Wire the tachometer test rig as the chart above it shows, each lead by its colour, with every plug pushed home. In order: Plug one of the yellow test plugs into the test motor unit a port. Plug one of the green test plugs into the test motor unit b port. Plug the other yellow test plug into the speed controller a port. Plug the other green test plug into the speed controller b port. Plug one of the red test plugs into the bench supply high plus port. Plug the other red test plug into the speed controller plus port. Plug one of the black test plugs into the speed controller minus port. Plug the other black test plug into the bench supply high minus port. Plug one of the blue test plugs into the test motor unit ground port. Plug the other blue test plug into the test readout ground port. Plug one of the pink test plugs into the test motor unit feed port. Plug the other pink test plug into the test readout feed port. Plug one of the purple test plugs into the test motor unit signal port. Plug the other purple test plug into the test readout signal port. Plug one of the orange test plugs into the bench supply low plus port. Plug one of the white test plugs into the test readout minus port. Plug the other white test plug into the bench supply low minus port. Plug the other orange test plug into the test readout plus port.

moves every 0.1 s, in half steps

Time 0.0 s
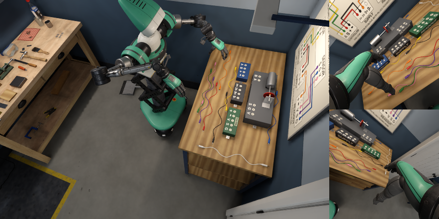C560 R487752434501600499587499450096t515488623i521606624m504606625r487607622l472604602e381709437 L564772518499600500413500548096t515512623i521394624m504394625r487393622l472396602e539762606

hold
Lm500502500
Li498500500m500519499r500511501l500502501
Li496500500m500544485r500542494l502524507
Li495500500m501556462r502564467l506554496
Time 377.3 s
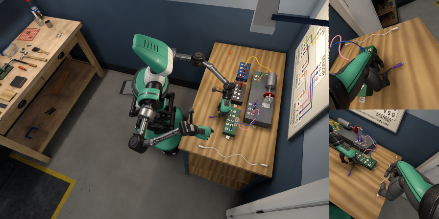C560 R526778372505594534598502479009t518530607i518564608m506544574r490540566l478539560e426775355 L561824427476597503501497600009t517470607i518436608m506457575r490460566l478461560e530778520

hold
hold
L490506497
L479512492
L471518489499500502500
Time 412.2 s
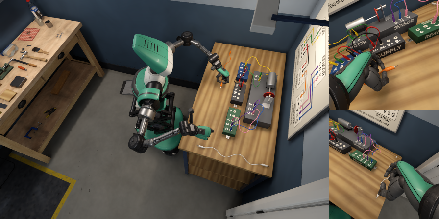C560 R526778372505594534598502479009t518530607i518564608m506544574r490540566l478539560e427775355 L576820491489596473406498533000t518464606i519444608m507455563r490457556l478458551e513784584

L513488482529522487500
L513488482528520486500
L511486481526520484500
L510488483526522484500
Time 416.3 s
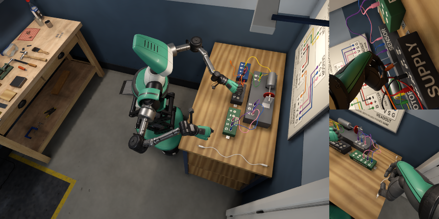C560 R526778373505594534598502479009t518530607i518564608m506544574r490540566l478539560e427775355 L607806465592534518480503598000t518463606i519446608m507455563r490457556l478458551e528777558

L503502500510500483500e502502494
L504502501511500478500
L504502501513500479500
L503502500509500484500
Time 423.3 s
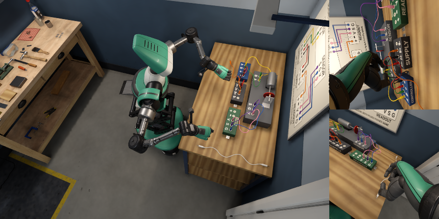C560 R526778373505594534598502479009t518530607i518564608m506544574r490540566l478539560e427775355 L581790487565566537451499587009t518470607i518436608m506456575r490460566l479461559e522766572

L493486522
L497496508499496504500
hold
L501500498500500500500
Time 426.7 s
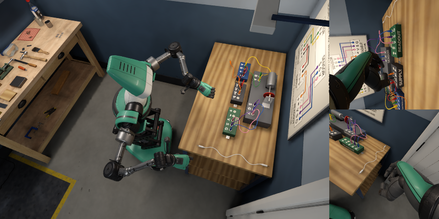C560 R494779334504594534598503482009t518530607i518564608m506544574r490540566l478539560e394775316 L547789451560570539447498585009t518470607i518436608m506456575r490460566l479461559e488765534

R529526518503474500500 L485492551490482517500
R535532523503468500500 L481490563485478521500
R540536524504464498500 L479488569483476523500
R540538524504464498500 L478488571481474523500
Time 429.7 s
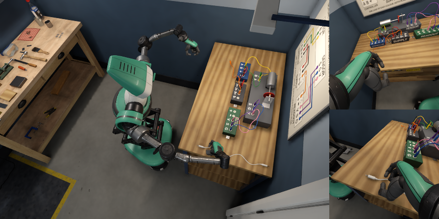C560 R534825359455588514534503594009t518530607i518564608m506544574r490540566l478539560e470779343 L519777529496594466400498504009t518470607i518436608m506456575r490460566l479461559e427773570

R481520516500502500500
R472530522
R471534523500502500500e466508465
R476534520e475506477
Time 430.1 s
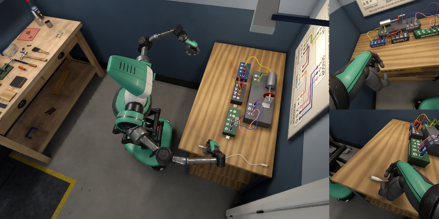C560 R530830364455588514535503594009t518530607i518564608m506544574r490540566l478539560e463781336 L519777529496594466400497504009t518470607i518436608m506456575r490460566l479461559e427773570

R486532512
R494526505
R499518502
R500508500
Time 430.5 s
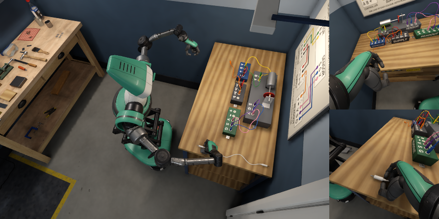C560 R528836365455588514535503594009t518530607i518564608m506544574r490540566l478539560e462783334 L519778529496594466400497504009t518470607i518436608m506456575r490460566l479461559e427773570

R500502500
hold
hold
R500504500
R500506500
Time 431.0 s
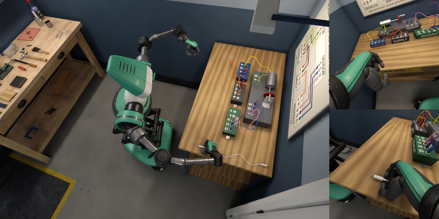C560 R528836365455588514535503594009t518530606i518564607m506544574r490540566l478539560e462783335 L519777529496594466400498504009t518470607i518436608m506456575r490460566l479461559e427773570

Ri500501501
R498506499
hold
Rt499500500
hold
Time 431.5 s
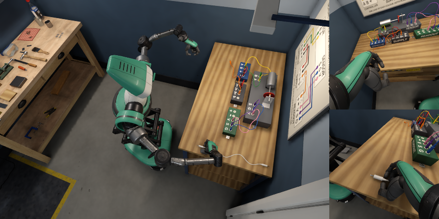C560 R528836365455588515535502594009t518530606i518564607m506544574r490540566l478539560e462783335 L519778529496594466400498504009t518470607i518436608m506456575r490460566l479461559e427773570

hold
Rt499505500i500496501
hold
hold
Ri500495500
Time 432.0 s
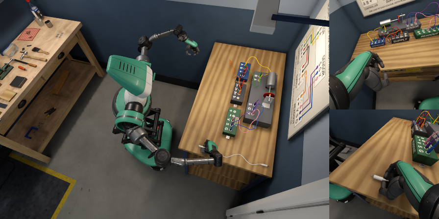C560 R528836365455588515535502594003t518534606i518561608m506544574r490540566l478539560e462783335 L519778529496594466400498504009t518470607i518436608m506456575r490460566l479461559e427773570

hold
Rt500502500i500495500
Ri501496501
Rt500502501i501496501
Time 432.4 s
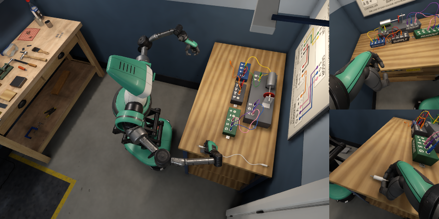C560 R528836365455588515535502594000t518535606i519556607m506544574r490540566l478539560e462783335 L519777529496594466400498504009t518470607i518436608m506456575r490460566l479461559e427773570

Rt500499500i500499500
Rt500504498i500496498m500500499r500500498l501500498
Rt500507496i501493496m500500497r500500497
Rt500508496i501492496l501500497
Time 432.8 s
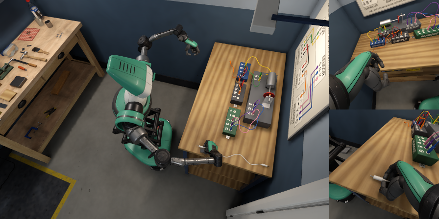C560 R528836366455588514535502594000t518535606i519555608m506544573r490540565l479539558e462783335 L519777529496594466400498504009t518470607i518436608m506456575r490460566l479461559e427773570

R500504497m500500497r500500497l501500497
R500498497m500500497r500500497
R500490497t501508496m500500497l500500498
R498478499m500500497r500500497l500500498
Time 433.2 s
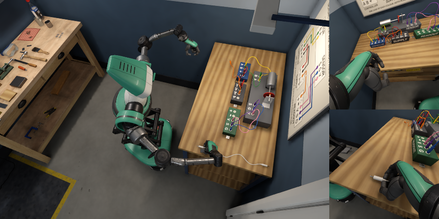C560 R528836365455588514535503594000t518535606i519555608m507544569r490540561l479539555e462783334 L519778529496594466400497504009t518470607i518436608m506456575r490460566l479461559e427773570

R500462500t500505498i501495497m500500497l500500498
R499450502t500503499i501497498m500500497r500501497l500501498
R499448502m500500497
R500452500l500501499
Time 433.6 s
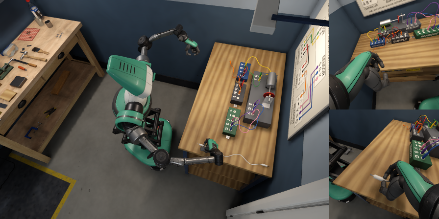C560 R528827365455588514535503594000t518536606i519555608m507544565r490541558l479540553e461779333 L519777529496594466400498504009t518470607i518436608m506456575r490460566l479461559e427773570

R500466500t500503499i500497499r500502499
R500482500
R498496499
Rt501504498i501497499m500500501
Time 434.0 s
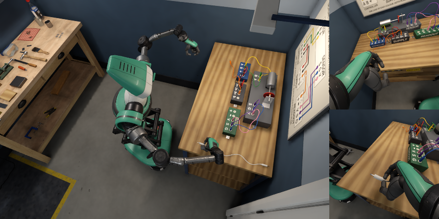C560 R528822365455588514535503594000t517536606i519554608m507544564r490543557l478541552e461778333 L519777529496594466400498504009t518470607i518436608m506456575r490460566l479461559e427773570

hold
hold
R500476503498502496500t500505498i500496498e495482494
R502448504497502490500t500505497m500501499l500501499e487472488
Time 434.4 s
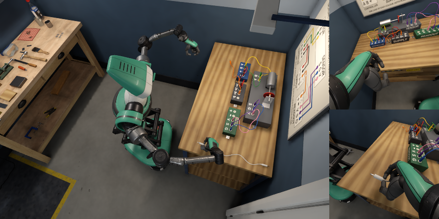C560 R528821365456589514536503593000t518536606i519554608m507544565r490543557l478541552e460777333 L519778529496594466400497504009t518470607i518436608m506456575r490460566l479461559e427773570

R502418504495502486500t500506497i500495498m500501498r499500499e483464485
R501404506495502484500e485462487
R501392506493502482500e487458491
R501390506493502482500i501495497r500501499l500500499e486454495
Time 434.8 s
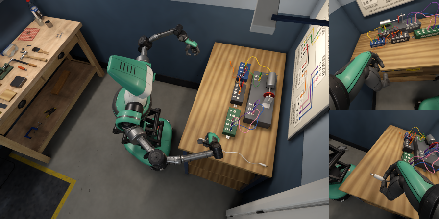C560 R529802366467594511537502593000t517537606i519553608m507545563r489543557l478542552e457769330 L519777529496594466400497504009t518470607i518436608m506456575r490460566l479461559e427773570

R501390506493502482500
R502390507491502481500
R504390508491502481500
R504390508494502481500
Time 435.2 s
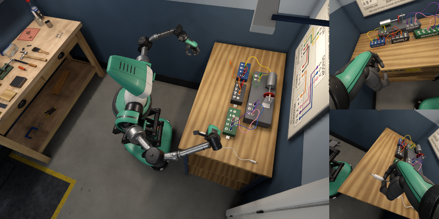C560 R530779367480598506539502592000t517537606i519553608m507545563r490543556l478542551e456760330 L519777529496594466400497504009t518470607i518436608m506456575r490460566l479461559e427773570

R502390507494502481500e503452517
R501390508491502481500e503444522
R501390506491502481500e506448526
R502390507491502481500e508446533
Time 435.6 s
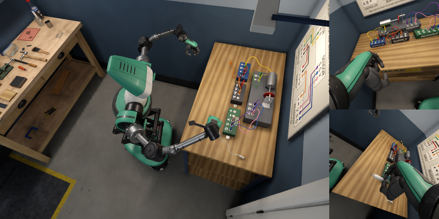C560 R531756369494600501541502591000t517537606i519553608m507545563r490543556l478542551e456749335 L519777529496594466400497504009t518470607i518436608m506456575r490460566l479461559e427773570

R501394508491502481500e506444536
R497400510491502481500
R481422516491502479500t501506497i501494497
R464444526487504473500t501505498i501495498
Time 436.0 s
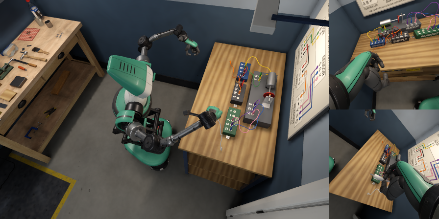C560 R531737370506600496542501591000t517537606i519553608m507545563r490543556l478542551e456739341 L519778529496594466400497504009t518470607i518436608m506456575r490460566l479461559e427773570

R441474534485506469500
R424496543484506468500
R416514548484506468500t501506497i501494497e425518443
R419520550485504469500t501507497i501493496
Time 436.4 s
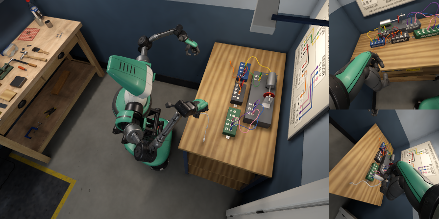C560 R517733379530594482547502588000t517537606i519553608m507545563r490543556l478542551e443742330 L519777529496594466400497504009t518470607i518436608m506456575r490460566l479461559e427773570

R434536546486504472500t501506497i501494496
R457554538488504476500t501505498i501496498m500499502r500499502l501500502
R484578528491502481500m500499503r500498503l501499503
R505594521492502487500m500499504r500498504l501499503
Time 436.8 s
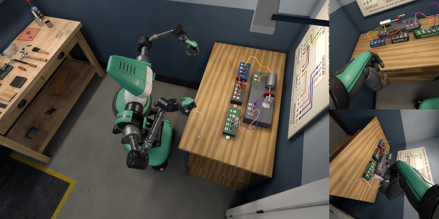C560 R508743386546585473549501587000t517537606i519553608m507544565r490542558l478541552e434748323 L519777529496594466400498504009t518470607i518436608m506456575r490460566l479461559e427773570

R517604517494502488500m500500503l501499503
R523606517494502488500e486532485
R527600520492502487500l501500500e496522492
R537590524492504487500r500500499l500500499 Le502506501
